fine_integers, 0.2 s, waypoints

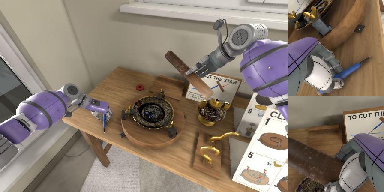R 604 -171 261, -3 74 -67, 69 -47 -55, 42, tips 16 16 125, 21 73 125, 4 74 125, -12 74 121. L 534 227 16, 7 1 -100, -18 98 -1, 10, tips 15 -35 125, 24 -59 125, 6 -60 126, -10 -40 62. Base. Head 2 45. Camera 139 3 581, 71 3 -70, 4 -100 0
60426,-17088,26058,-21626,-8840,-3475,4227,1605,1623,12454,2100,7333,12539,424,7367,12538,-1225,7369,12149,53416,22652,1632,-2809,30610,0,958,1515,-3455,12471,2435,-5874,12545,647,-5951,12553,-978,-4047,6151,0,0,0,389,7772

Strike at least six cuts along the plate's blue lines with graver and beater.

60406,-17110,26169,-21626,-8840,-3478,2771,1886,5801,11048,2056,4910,11811,462,6054,12121,-1274,6784,12027,53417,22652,1732,-2807,30606,-3,0,1727,-5606,11681,2236,-4890,12194,569,-4871,12077,-978,-4047,5851,1,8,1,381,7771
